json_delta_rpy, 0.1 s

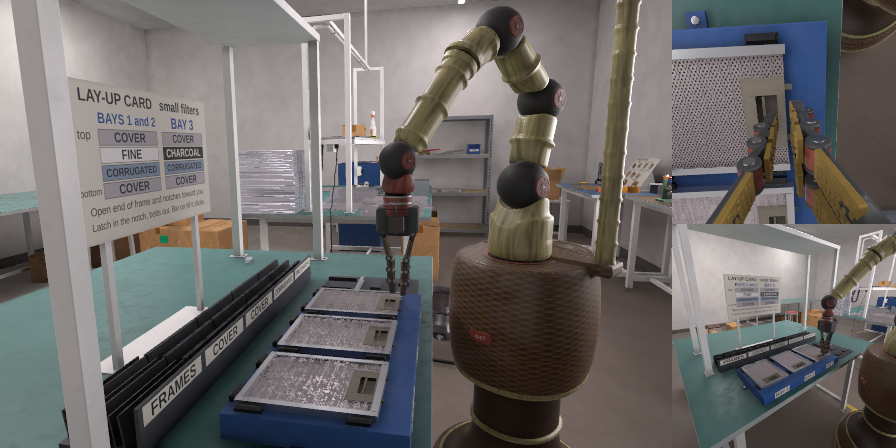R 435 -70 843, -1 1 -100, -61 79 1, 12. Base. Camera 1150 582 1152, -63 -76 -17, -77 64 -2

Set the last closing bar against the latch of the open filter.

{"arm": {"position": {"x": -2.0, "y": -4.9, "z": 10.0}, "rotation": {"roll": 0.0, "pitch": -0.1, "yaw": -3.5}, "grip": 0.11}}
